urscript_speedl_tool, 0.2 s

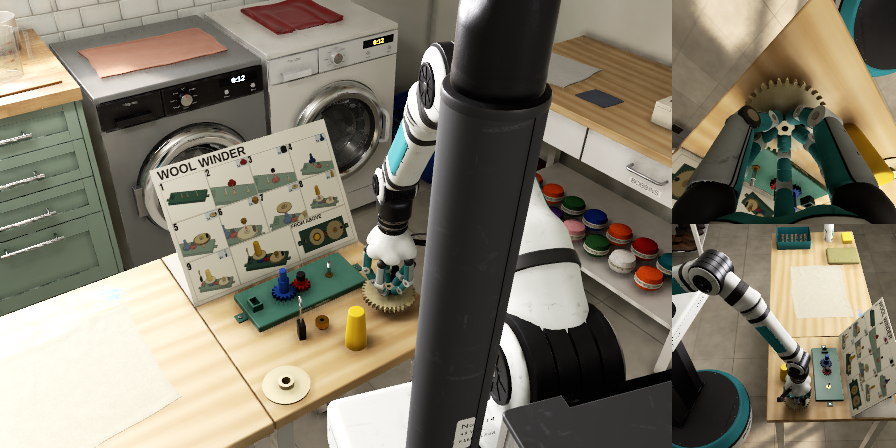R 108 900 1013, 0 100 0, -89 0 -46, 18, tips 0 -16 147, 16 -5 146, 10 15 147, -9 14 147, -14 -5 146. Base. Camera 960, 0 59 81, 100 0 0

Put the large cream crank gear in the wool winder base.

speedl(in_tool([-0.190, 0.115, -0.077, 0.01, 0.00, 0.83]), a=5)
rq_move(250)
set_thumb([0.000, 0.000, 0.000])
set_index([0.000, 0.000, 0.000])
set_middle([0.005, -0.002, 0.002])
set_ring([0.000, 0.000, 0.000])
set_little([0.000, 0.000, 0.000])
set_base([0.000, 0.000, 0.00])
